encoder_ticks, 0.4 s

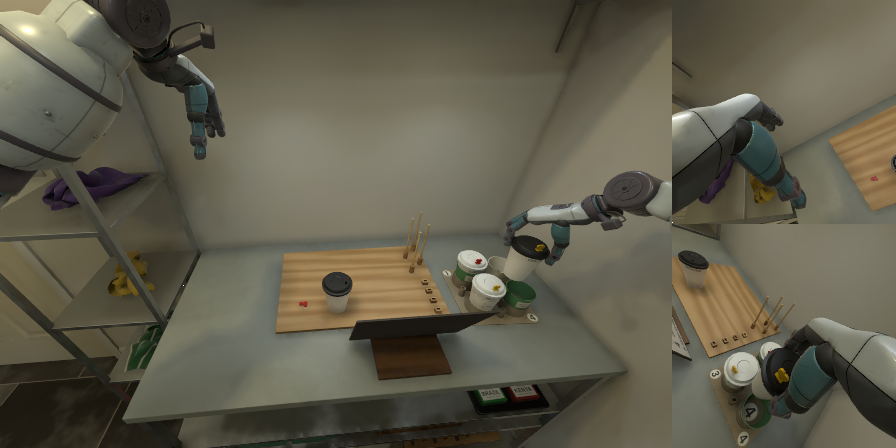R joints 100 83 -100 86 112 -47 -36, 636 -624 253, 0 -1 -100, 87 49 0, 84, tips 21 6 154, 33 111 154, 9 109 154. L joints 90 39 -47 100 56 -103 43, 742 196 561, 0 0 -100, -100 0 0, 119, tips 22 14 152, 30 -130 154, 6 -130 154. Torso joints 553. Base. Camera 135 -11 749, 81 -10 -58, -12 -99 0
3180,2992,911,3024,3318,1511,1634,84,21,6,154,33,111,154,9,109,154,3068,2491,1517,3184,2684,878,2536,119,22,14,152,30,-130,154,6,-130,154,553,0,0,2048

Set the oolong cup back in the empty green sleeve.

3125,2996,913,2976,3380,1543,1541,69,21,15,154,33,106,155,9,104,154,3069,2492,1518,3186,2685,877,2536,119,22,14,152,30,-130,154,6,-130,154,553,0,0,2048
